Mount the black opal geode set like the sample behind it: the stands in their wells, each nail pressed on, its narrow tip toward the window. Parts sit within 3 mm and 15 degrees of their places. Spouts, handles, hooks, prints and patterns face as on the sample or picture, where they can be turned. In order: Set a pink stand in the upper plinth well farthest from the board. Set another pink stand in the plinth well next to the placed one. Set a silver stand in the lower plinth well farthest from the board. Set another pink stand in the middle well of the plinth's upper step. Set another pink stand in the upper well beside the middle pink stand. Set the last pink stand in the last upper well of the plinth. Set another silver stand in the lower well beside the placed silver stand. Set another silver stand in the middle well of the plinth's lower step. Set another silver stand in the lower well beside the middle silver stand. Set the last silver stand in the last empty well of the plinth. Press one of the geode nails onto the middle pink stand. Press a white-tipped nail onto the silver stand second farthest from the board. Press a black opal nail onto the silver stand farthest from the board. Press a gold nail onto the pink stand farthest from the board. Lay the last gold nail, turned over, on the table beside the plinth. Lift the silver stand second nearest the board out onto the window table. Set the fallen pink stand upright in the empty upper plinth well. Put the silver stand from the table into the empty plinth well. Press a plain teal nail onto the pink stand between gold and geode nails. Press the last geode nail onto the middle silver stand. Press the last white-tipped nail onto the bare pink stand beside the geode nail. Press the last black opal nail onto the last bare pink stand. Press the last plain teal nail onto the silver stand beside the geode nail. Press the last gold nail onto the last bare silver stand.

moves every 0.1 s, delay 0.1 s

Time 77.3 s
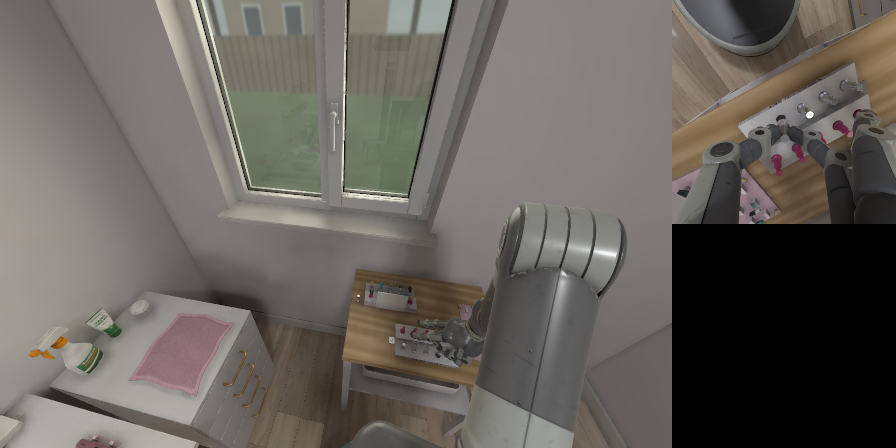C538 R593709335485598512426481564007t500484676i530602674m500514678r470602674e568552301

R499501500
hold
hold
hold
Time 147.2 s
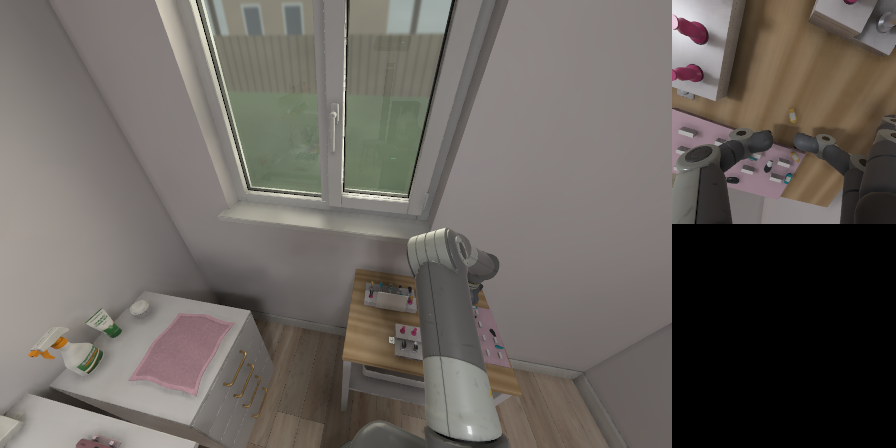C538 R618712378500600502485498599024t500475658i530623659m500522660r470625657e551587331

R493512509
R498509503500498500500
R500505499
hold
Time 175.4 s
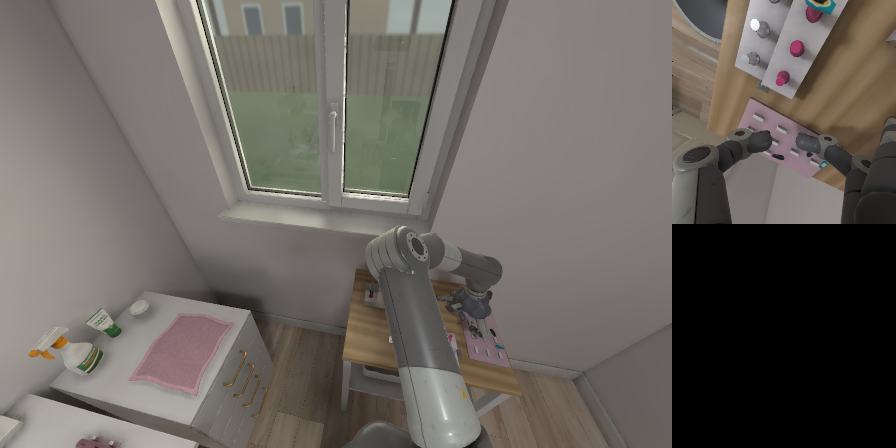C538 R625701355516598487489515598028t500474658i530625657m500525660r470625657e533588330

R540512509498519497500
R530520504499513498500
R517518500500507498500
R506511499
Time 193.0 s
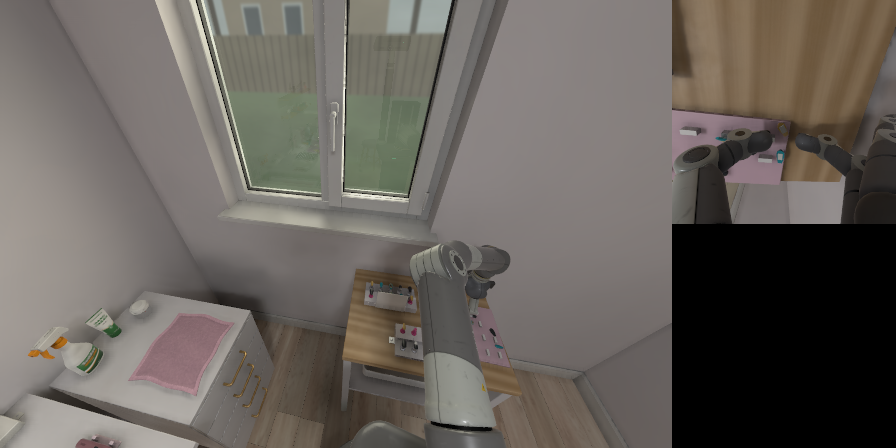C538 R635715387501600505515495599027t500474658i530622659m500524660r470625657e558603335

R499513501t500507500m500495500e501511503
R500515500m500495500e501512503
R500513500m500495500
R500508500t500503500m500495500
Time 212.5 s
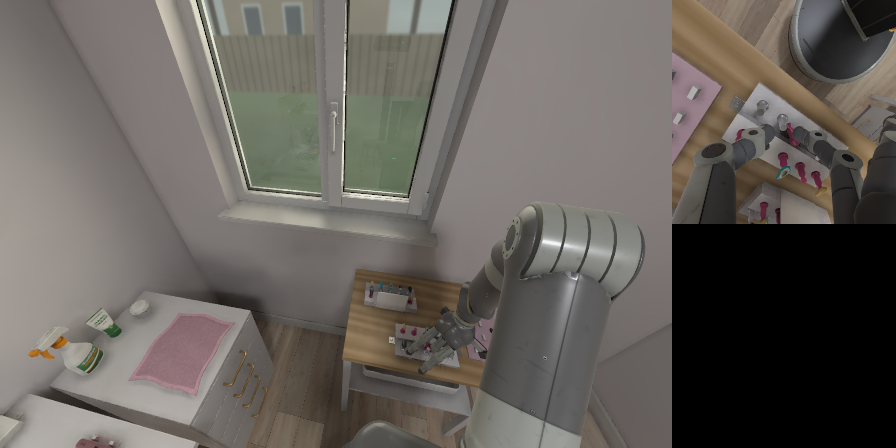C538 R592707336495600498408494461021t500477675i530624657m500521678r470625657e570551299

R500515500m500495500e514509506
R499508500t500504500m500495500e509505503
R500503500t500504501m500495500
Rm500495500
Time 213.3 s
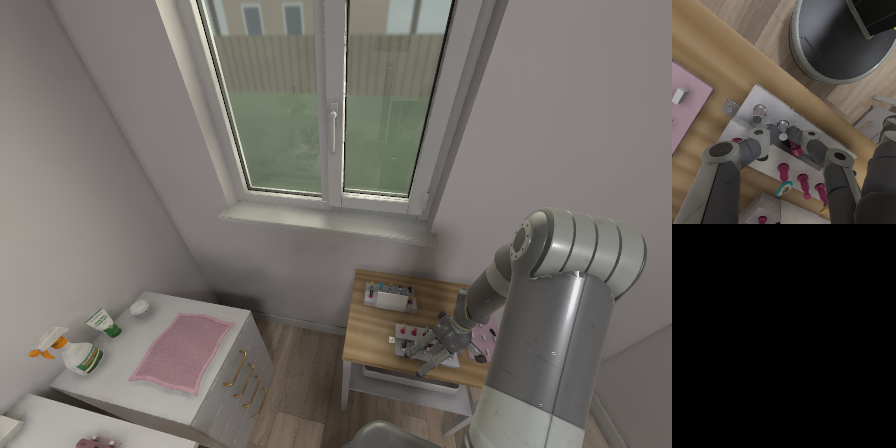C538 R592712336495600498408494461008t500482676i530624657m500514678r470625657e574554301

Rt500509496i500493506m500485493
Ri500493506m500486494r500492506
R500498500t500509497i500492506m500486494r500492506
R500497500i500492506r500492506
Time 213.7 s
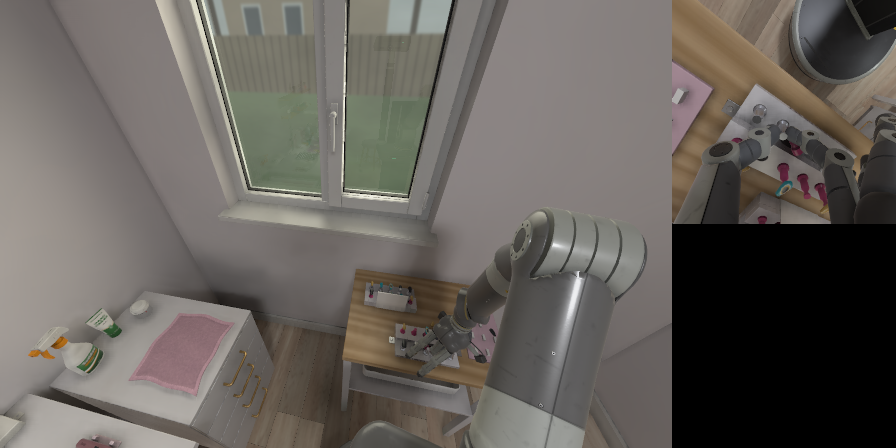C538 R592712336495600498408494461004t500484675i530617664m500511677r470616664e574553301

R500494500i500492506r500492505e503497493
R500490500i500492505r500492505e503494490
R500486498i500493504r500492505
R499484495i500497502r500492505
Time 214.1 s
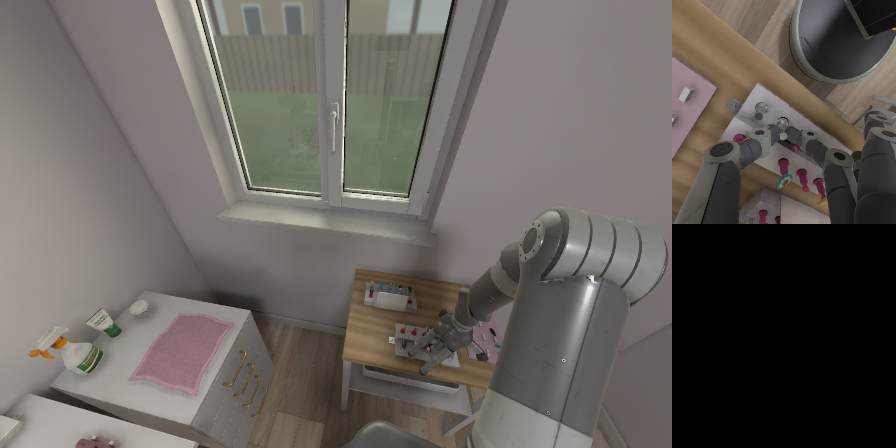C538 R592707335495600498408494461004t500484675i530605671m500511677r470605671e574551297

R499487486i500495503r500492505
R501491478500501501500i500495503r500493504
R513496480500505501500i500497502
R528499486499509500500i500498501r500498501
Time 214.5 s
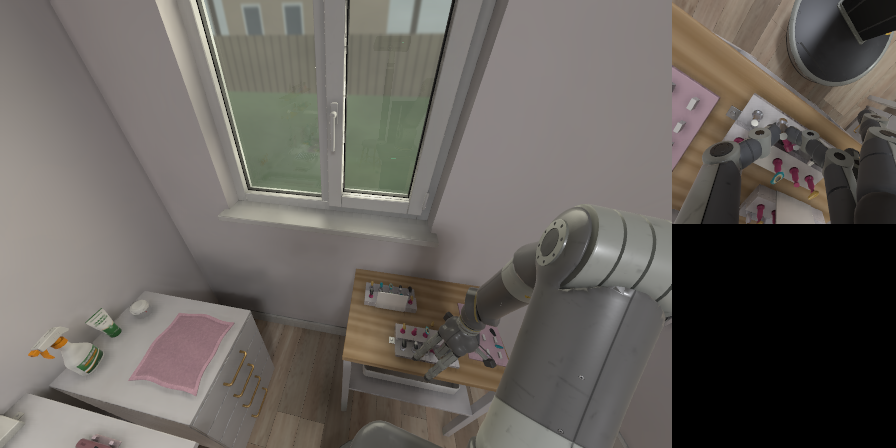C538 R595703328494600498406494465004t500484675i530602673m500511677r470598676e575546291

R542502494499513500500
R548506499500515500500i500500499r500499500
R540514501500512500500i500499500
R525521500500508500500i500498501r500499500
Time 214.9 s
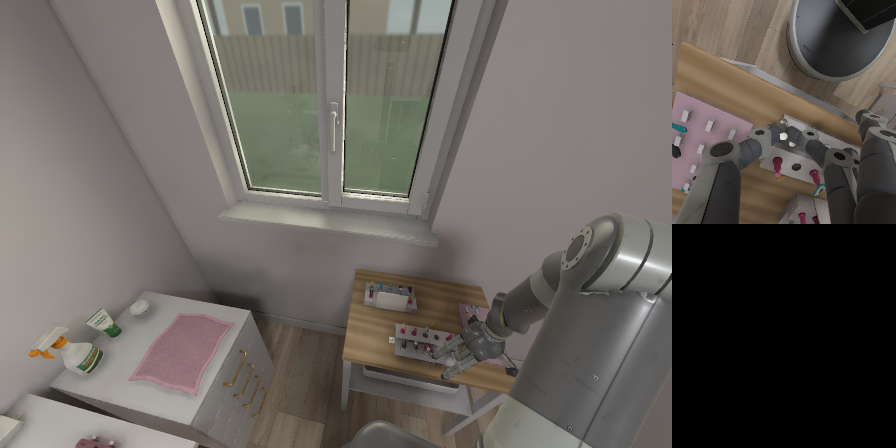C538 R612707327493600499402493482004t500484675i530601674m500511677r470596676e584551291

R511519500i500495502r500498500
R503511500
R499504500
R499501500i500498501m500488495
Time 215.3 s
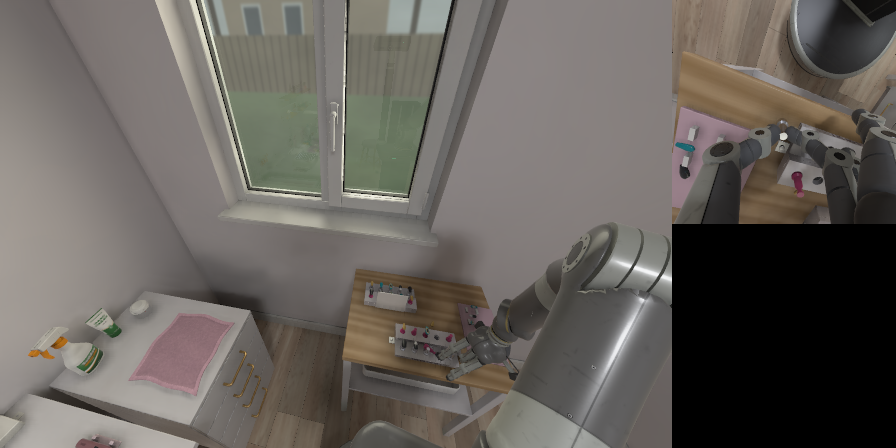C538 R615712327494600499401493485004t500484675i530596676m500511677r470594676e589555294

hold
hold
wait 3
R500502500
R499503500
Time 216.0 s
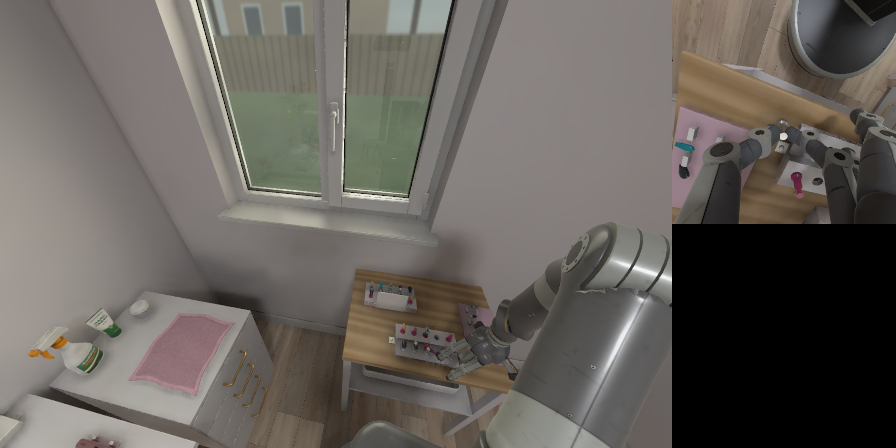C538 R615713327494600499401494485004t500484675i530595676m500511677r470594676e589556294

R499503501
R500503500
hold
hold
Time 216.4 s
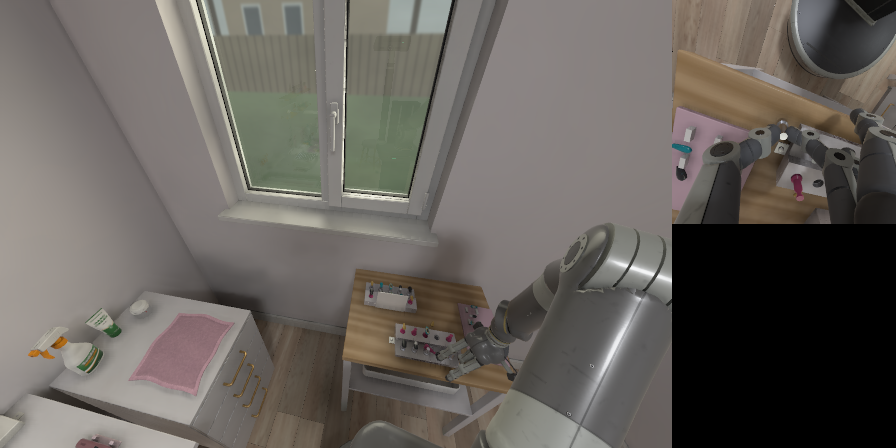C538 R615713327494600499401494485004t500484675i530595676m500511677r470594676e589556294

Rt500506498m500491497
Rt500502499m500497499
Rt500499500m500501500
Rt500498500m500502500
Rt500496500m500503500
Rt500495500m500504500
Ri500502499m500505500r500502499
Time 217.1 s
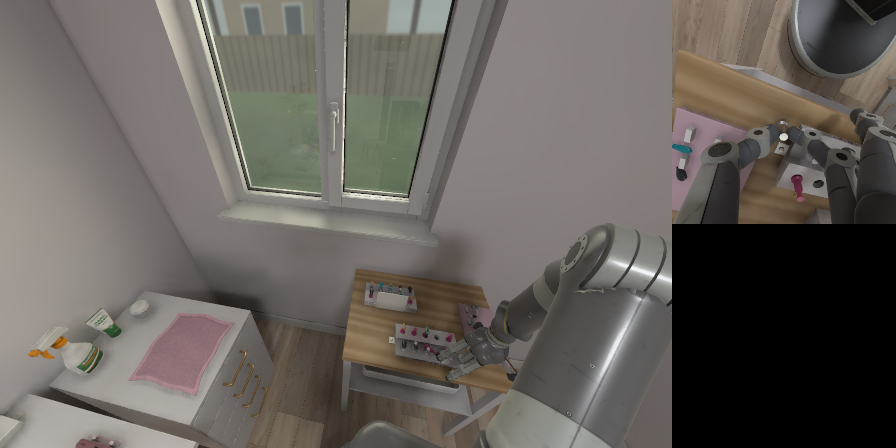C538 R614714327494600499401494485012t500480675i530595676m500516677r470594676e589556294

Rt500498500i500504498r500504498
Ri500516491r500516491
Ri500519489m500502500r500520489
Rt500499500i500519488r500517490
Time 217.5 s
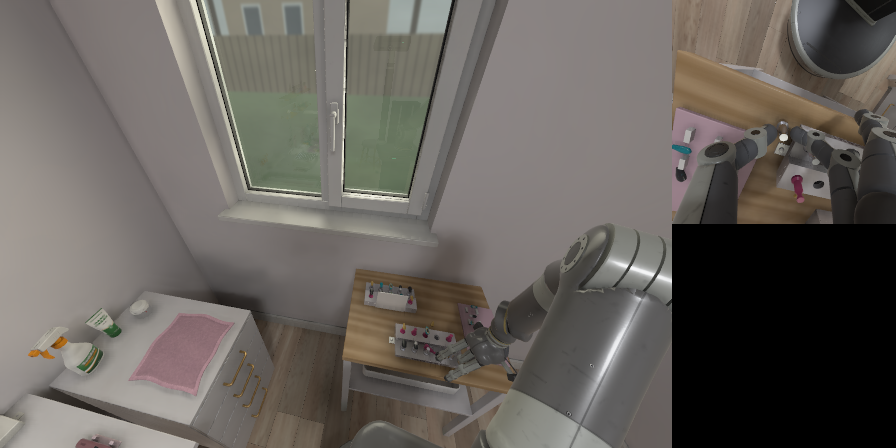C538 R615714327494600499401494485017t500479675i530608670m500519678r470607669e589556294

Ri500515489r500515490
R500498500i500510492r500510492
R499491500i500507494r500508494
R498482500501499500500r500504496
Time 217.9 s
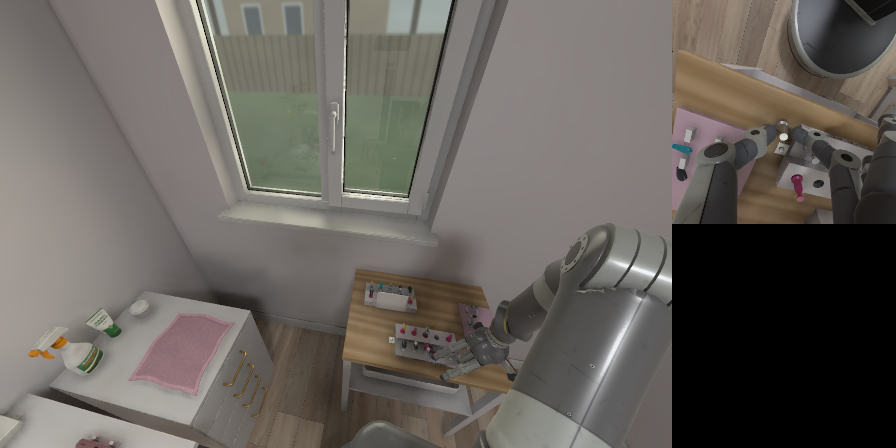C538 R614712327494600499401494485019t500478675i530622659m500520678r470622659e588555293

R494473501505495500500e496480473
R488471502509490501500e503478460
R486481503512487502500r500505496e511484461
R485493504513487502500r500505496e519494466
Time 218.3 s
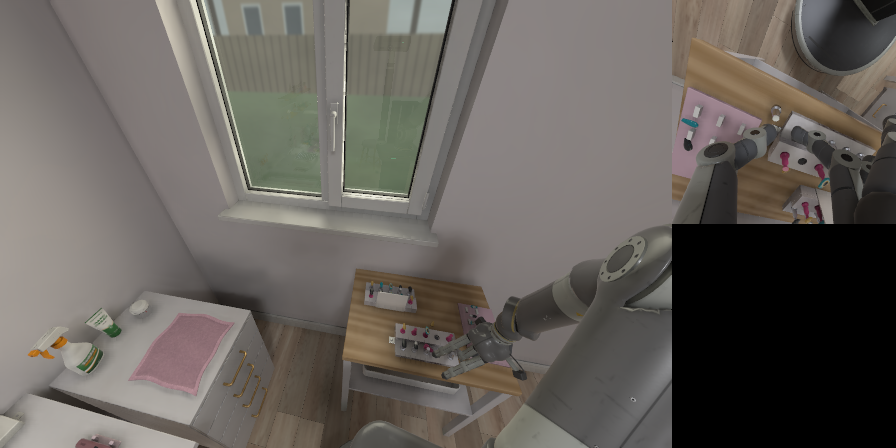C538 R609701328492599512405496469019t500478675i530624657m500520678r470621660e589547280

R485499504513487503500e526501467
R486500503512488503500e530506466
R488500502511489504500e534510465
R489501503510490504500e536515464
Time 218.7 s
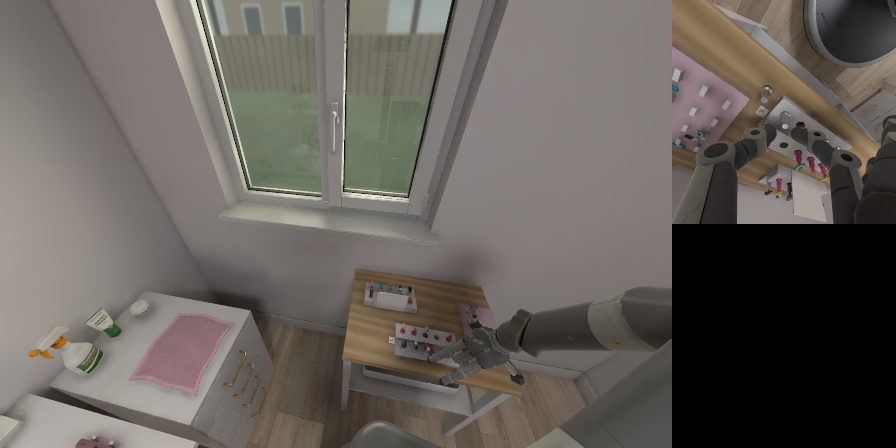C538 R604701330485596525411498454019t500478675i530624657m500520678r470625657e601549266

R490501503510491504500e536518463
R488501503510490505500e538524460
R485501504512487507500e543535454
R484501505513486508500e546546448
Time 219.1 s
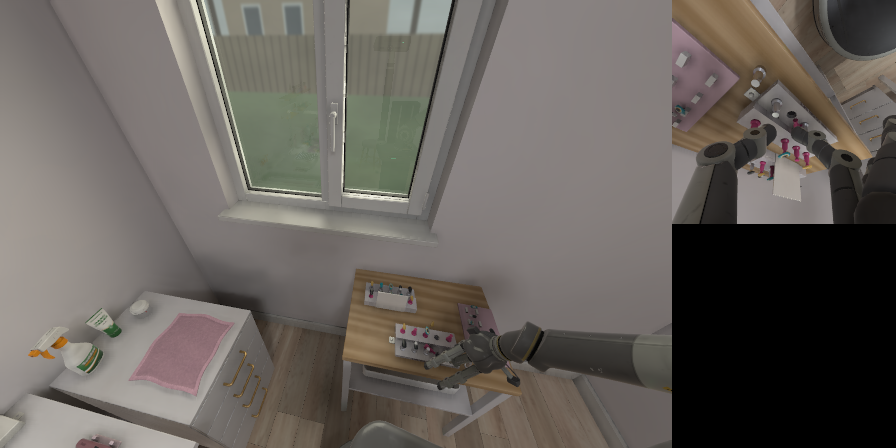C538 R597702332471588537422501438019t500478675i530624657m500520678r470625657e617559249

R485501505512487508500e543553450
R485503506510488508500e537557457
R485505506509489508500e532561463
R488506506507493506500e522550474
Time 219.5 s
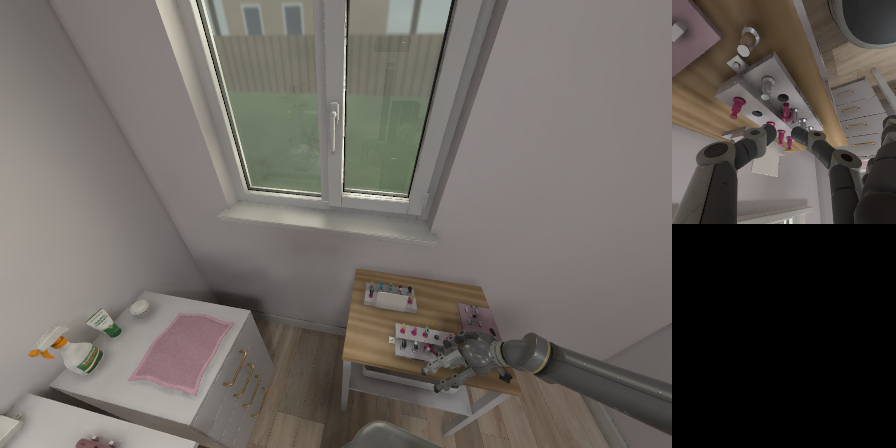C538 R591702334456579543433503426019t500478675i530624657m500520678r470625657e633583231

R493506504504497503500e512531488
R495505503
hold
hold
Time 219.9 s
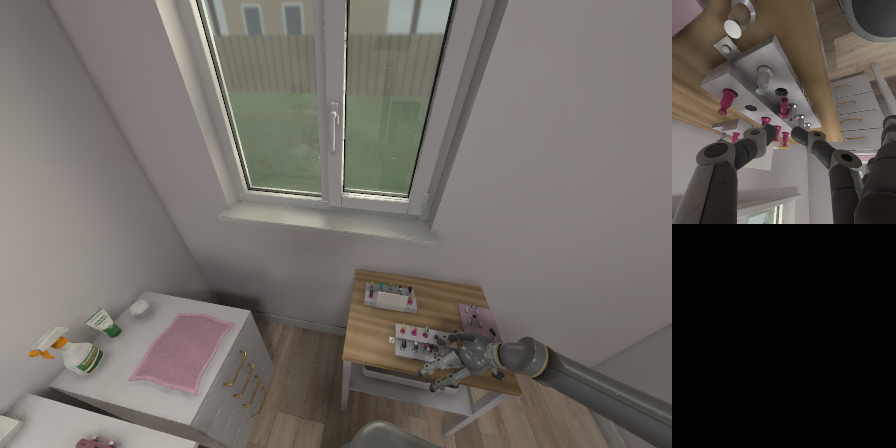C538 R588704336453577544435504424019t500478675i530624657m500520678r470625657e636591228

hold
hold
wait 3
R500506499500503500500
R501512499500505500500t500503499i500498502m500495498r500498501e502506500
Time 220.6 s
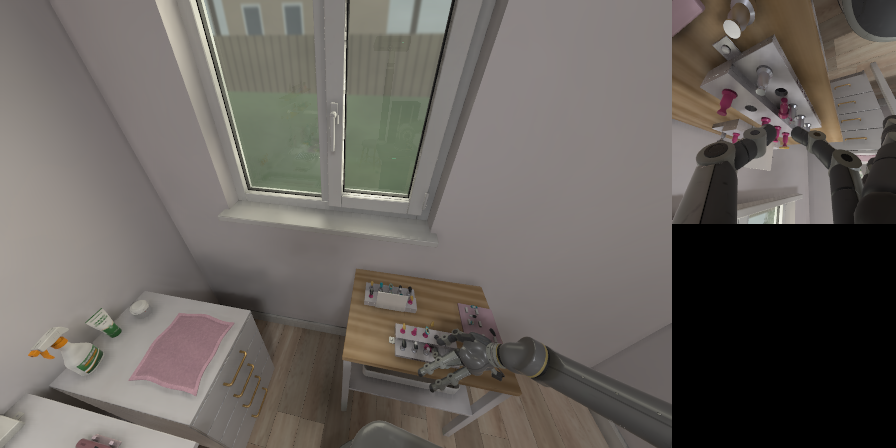C538 R589706335455577545433504426019t500478675i530624657m500520677r470625657e636591229

R501515500t500500501i500501500m500499500r500500499e505514499
R500516500500501500500t500503499i500498502m500495499r500498502e506518500
R500516500t500506498i500494505m500491497r500495505e505516502
R500513500t500501500i500500499m500501501r500501500e504513501
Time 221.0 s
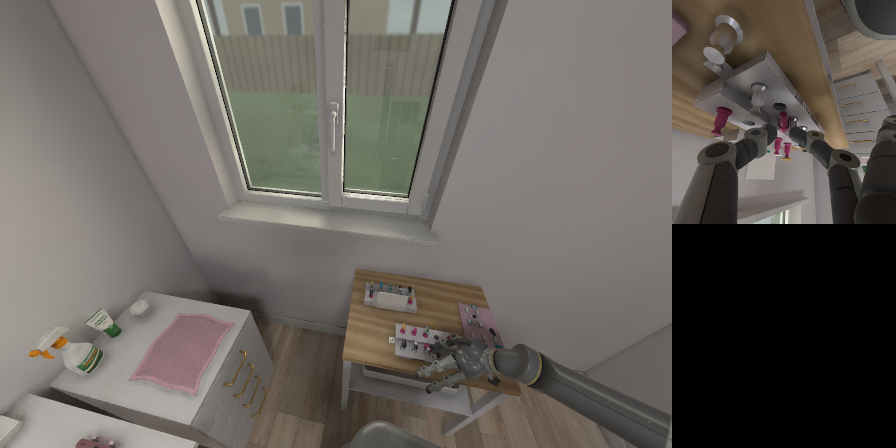C538 R589713335455576546431503427008t500481674i530619662m500513675r470622660e638597228

R500509500t500503500i500502498m500498500r500499500e503510500
R500507499t500499502i500507494m500504503r500503497e502508499
R500505500t500501500i500506495m500498500r500502498e502507498
R500503500t500499501i500505495m500502501r500505496e501505499
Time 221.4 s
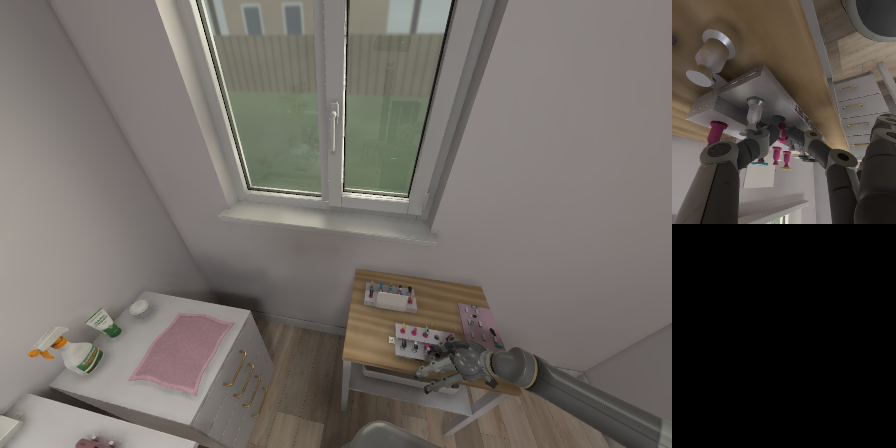C538 R589715335455576546431504427010t500482675i530622659m500515677r470620661e639602228

Rm500502501e501503499
Ri500502498m500503501r500505496
Ri500505496r500502498
Rt500498501i500505496m500503501
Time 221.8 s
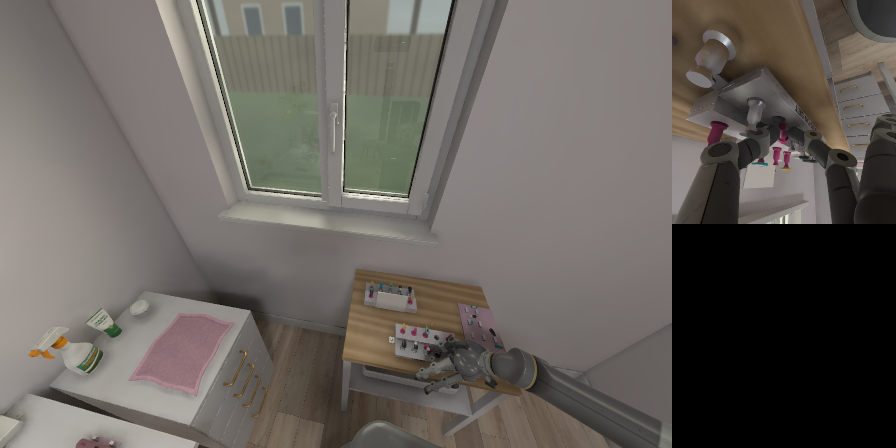C538 R589715336455576547431504427009t500482675i530622660m500515677r470624657e639603227

Rt500502501i500503497m500498501
Rt500503501m500497501
Rt500504501
Rt500505500m500495500
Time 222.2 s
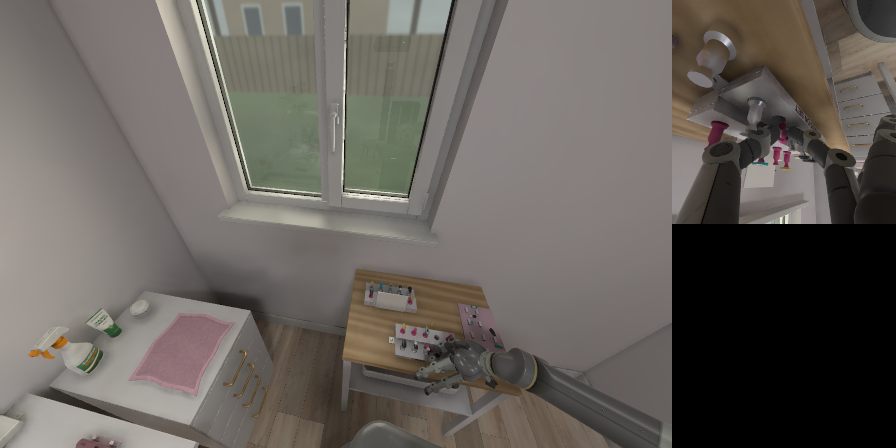C538 R589715336455576547431504428007t500483676i530622660m500513678r470622659e639603227

Rt500506500m500495500
Rt500506500m500495500
Rt500502499m500498499
Rt500505497i500502498m500494497r500501499
